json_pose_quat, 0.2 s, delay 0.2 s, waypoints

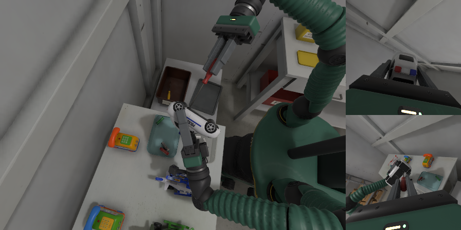R 536 2 382, 17 84 -52, 74 -45 -49, 19. L 567 133 316, 56 -73 40, 7 51 85, 79. Base. Camera 549 323 734, 10 -38 -92, -93 -36 5
{"right": {"position": [0.536, 0.002, 0.382], "rotation": [0.412, -0.809, -0.321, -0.270], "gripper": 0.019}, "left": {"position": [0.567, 0.133, 0.316], "rotation": [0.828, 0.479, 0.269, 0.115], "gripper": 0.079}, "base": [0.000, 0.000, 0.000]}

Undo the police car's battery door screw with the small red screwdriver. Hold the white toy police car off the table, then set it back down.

{"right": {"position": [0.536, 0.000, 0.384], "rotation": [0.411, -0.809, -0.320, -0.272], "gripper": 0.000}, "left": {"position": [0.567, 0.132, 0.317], "rotation": [0.828, 0.478, 0.270, 0.117], "gripper": 0.069}}
